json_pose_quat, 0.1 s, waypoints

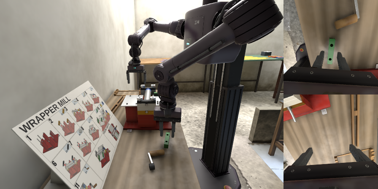R 399 -274 152, 1 0 -100, 88 -47 0, 110. L 373 235 43, 0 0 -100, 89 -46 0, 38. Base. Camera 601 775 440, -21 -92 -34, -97 23 -4
{"right": {"position": [0.399, -0.274, 0.152], "rotation": [0.001, 0.857, 0.515, 0.003], "gripper": 0.110}, "left": {"position": [0.373, 0.235, 0.043], "rotation": [0.002, -0.854, -0.521, -0.002], "gripper": 0.038}, "base": [0.000, 0.000, 0.000]}

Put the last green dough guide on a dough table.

{"right": {"rotation": [-0.003, 0.854, 0.521, 0.001]}, "left": {"position": [0.374, 0.234, 0.017], "rotation": [0.002, -0.853, -0.522, -0.004]}, "base": [0.000, 0.000, 0.001]}
